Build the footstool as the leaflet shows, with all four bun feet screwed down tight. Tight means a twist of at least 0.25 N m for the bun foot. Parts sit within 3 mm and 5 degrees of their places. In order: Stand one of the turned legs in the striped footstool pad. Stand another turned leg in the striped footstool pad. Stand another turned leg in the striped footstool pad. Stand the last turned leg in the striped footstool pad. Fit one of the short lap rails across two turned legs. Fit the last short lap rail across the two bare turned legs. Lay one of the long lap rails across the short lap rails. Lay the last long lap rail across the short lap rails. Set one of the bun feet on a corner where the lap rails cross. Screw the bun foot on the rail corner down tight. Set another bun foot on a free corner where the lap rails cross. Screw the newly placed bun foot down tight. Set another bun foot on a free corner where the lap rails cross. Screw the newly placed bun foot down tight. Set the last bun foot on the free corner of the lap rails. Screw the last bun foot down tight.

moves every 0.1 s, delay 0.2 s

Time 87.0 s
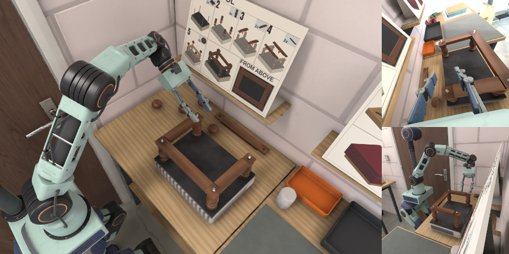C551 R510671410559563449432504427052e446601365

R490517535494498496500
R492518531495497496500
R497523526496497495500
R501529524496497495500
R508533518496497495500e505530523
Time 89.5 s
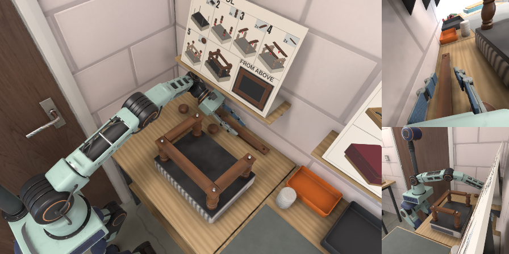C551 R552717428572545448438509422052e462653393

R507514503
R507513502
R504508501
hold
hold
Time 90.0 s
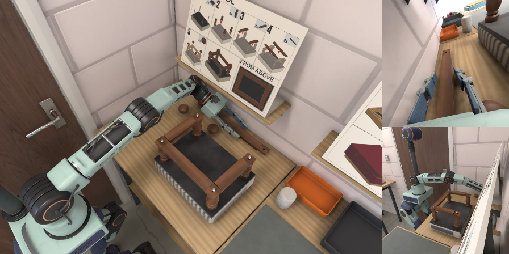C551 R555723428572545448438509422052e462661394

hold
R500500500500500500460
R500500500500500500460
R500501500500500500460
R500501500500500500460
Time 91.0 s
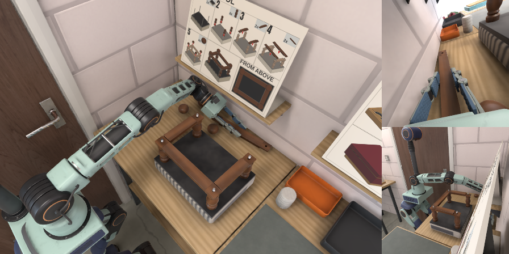C551 R555723428573545448438509422035e462660394

R492477498498498498500e502474492
R487474497497497498500e500468492
R483474496496496497500
R479475494495496496500
R479476493496497496500
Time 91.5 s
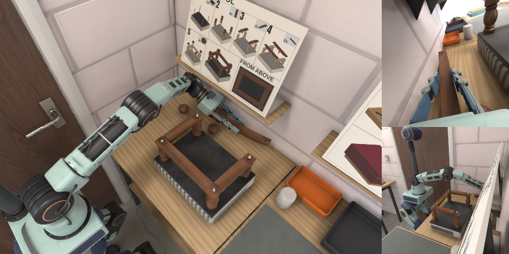C551 R549712427577540450443507418035e462645391

R480475491497498497500
R480471489497498499500
R480468488498499500500
R483470488499500500500
R487475489e495478487
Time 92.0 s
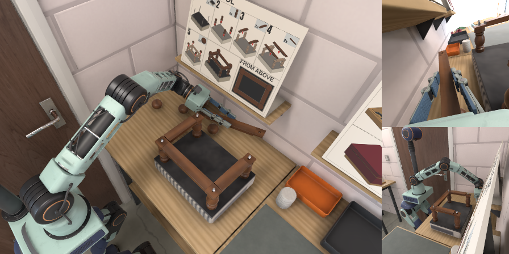C551 R538697422582533453449505414035e456626386

R490478490500502501500
R492479489500503501500
R492477487500504501500
R493477485500504502500
R495477484501505503500
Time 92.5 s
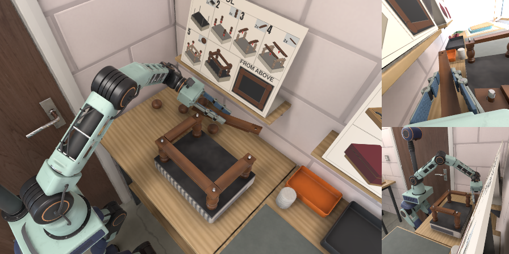C551 R532684416580534451446504416035e452615379

R496477483502507503500
R496478479502508503500
R496479474501509504500
R497485467501510504500
R498492465502510504500
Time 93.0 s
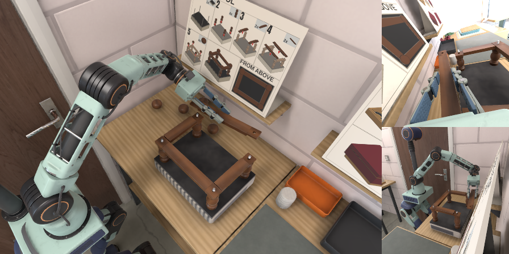C551 R529672405571541442436503423035e449607371

R498501472501508502500
R499508484501505501500
R500507495e505503498
R500502498500501501500
hold
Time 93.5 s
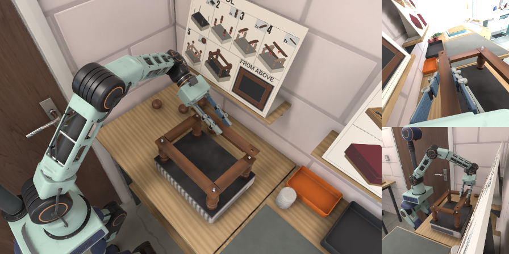C551 R528672393562545436427502431035e450604366

R500500500500500500500
hold
R499502500498499502500
R499503499497499504500
R499504500
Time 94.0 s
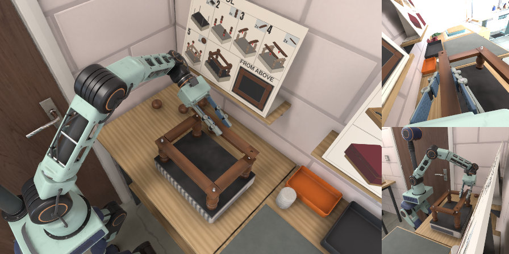C551 R528672393561545435427500431035e451604366

R500505500
R500506500
R500506500
R500505500
R500505500
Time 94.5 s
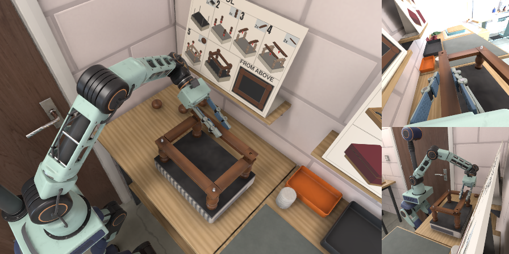C551 R528676393561546435428497431035e451606367

R500505500
R501504501
R501504501
R501505501
R501506500
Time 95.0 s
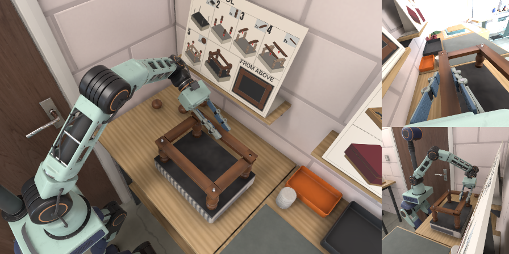C551 R528678393560545434427497431035e452607368

R500506500502499498500
R499505500503499497500
R499505499504500497500
R499504499503500498500
hold
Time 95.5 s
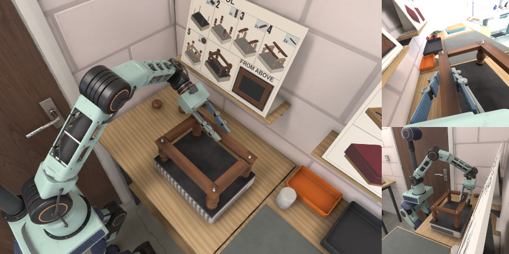C551 R528681392562546436428503431035e452606368

hold
R500500500
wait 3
R500500500500500500539
hold
hold
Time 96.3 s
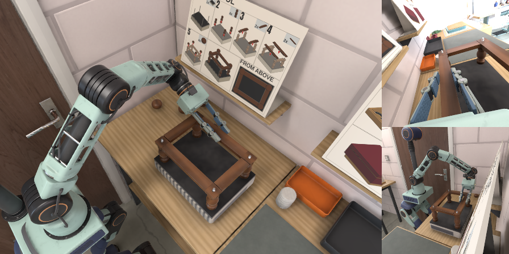C551 R528681392563546437428504431037e452606367

hold
hold
hold
hold
R497496502
R493491506
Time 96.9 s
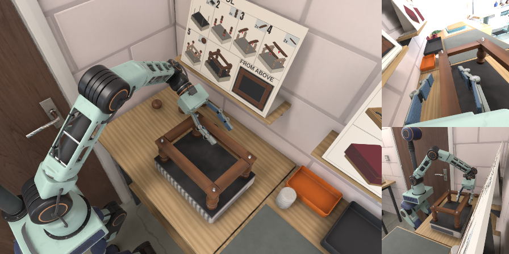C551 R528681392563546437428504431074e452606367

R487484513500499500500
R481477520500498500500
R474478528501495502500
R470483535501491503500
R468492539501485504500
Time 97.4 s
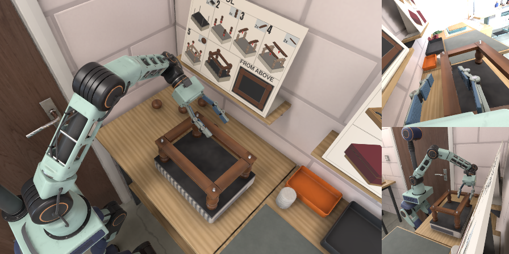C551 R521673399564546439429504429074e446603369

R468501542501480506500e486490497
R469509541501476506500e488490493
R471515541502474506500
R472521540502473507500
R473526538501472507500
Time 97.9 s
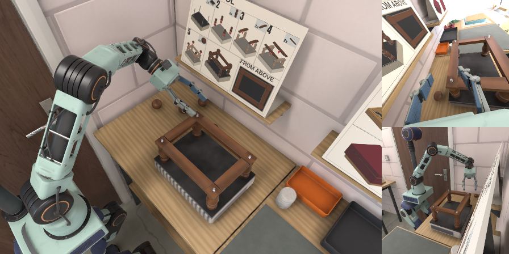C551 R504672422577554465458500409074e438597367

R476531536501471507500
R478534535501470507500
R479536534500470508500
R480538533499471508500e512503496
R484539530499474507500e517508501
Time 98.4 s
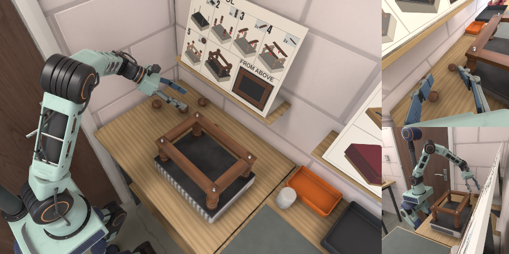C551 R491688442577563508511499401074e436595363

R490537525499479505500e517511505
R496531517499486503500e515512507
R503523510500493502500
R505513505
hold
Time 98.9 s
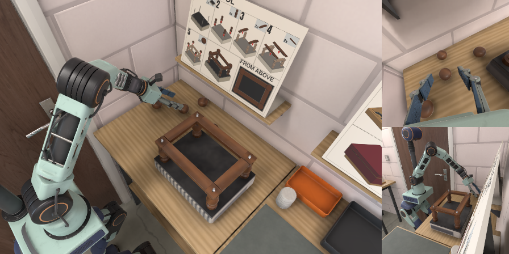C551 R485707456563570533547499412074e445601366

hold
hold
hold
R502505501
R505511503
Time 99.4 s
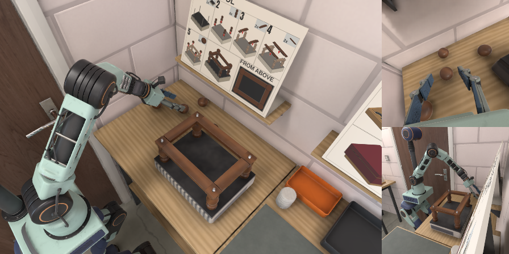C551 R486709457562570534548500412074e445601367

R508517506
R509521507
R509521507
R508518505
R506515504
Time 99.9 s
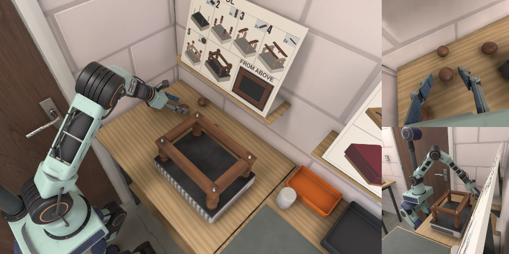C551 R490719460562570534548500412074e450608372

R505512503
R503506502
hold
hold
R500500500
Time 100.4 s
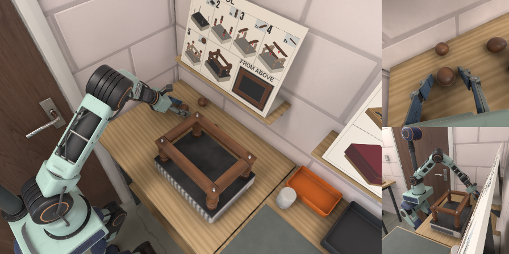C551 R492723461562570534548500412074e452612375

R500500500500500500460
R500500500500500500460
R500500500500500500460
R500500500500500500460
R500500500500500500460
R500500500500500500490
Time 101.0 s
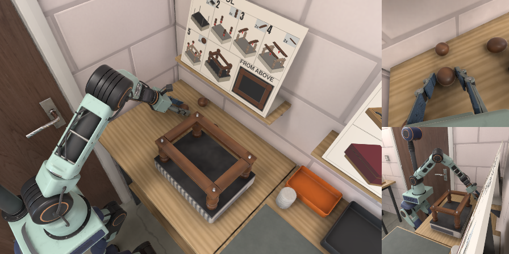C551 R492723461562570534548500412050e452612375

R500499500500500500490
R500491499500500500490
R501481498
R502469493500502500500e493482484
R504460488500505500500e489477479
